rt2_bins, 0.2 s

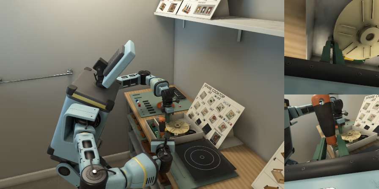R 442 -196 204, 2 100 -1, 100 -2 0, 26. L 499 180 52, -1 0 -100, 31 -95 0, 8. Base. Camera 395 -1115 855, -5 91 -42, 100 3 -4

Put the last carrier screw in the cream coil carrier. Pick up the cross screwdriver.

0 128 128 128 128 128 128 255 128 128 126 128 128 128 255 128 128 128
